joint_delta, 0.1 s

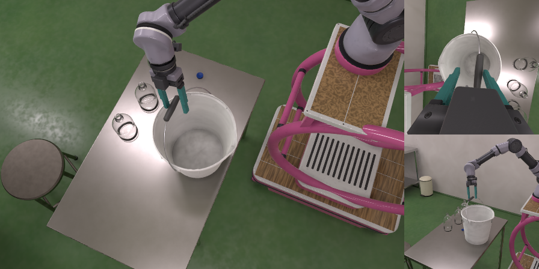R joints -33 41 6 81 1 73 -82, 692 369 1094, -26 28 -92, 96 1 -27, 56. Camera 436 705 1971, 16 -30 -94, -92 -40 -3

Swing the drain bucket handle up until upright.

R440436474589485393570499
